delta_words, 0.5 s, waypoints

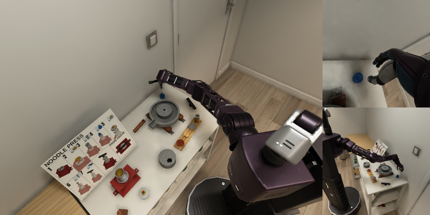R -67 970 909, 0 100 0, -10 0 100, 34, tips 12 16 104, 20 62 106, 6 62 106, -8 34 55, -17 32 50. Base. Camera 1097, -5 80 59, 100 7 0

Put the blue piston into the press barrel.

R right 1 down 71 near 2 close 1t500500500i500500500m500500500l499500499 B500500500
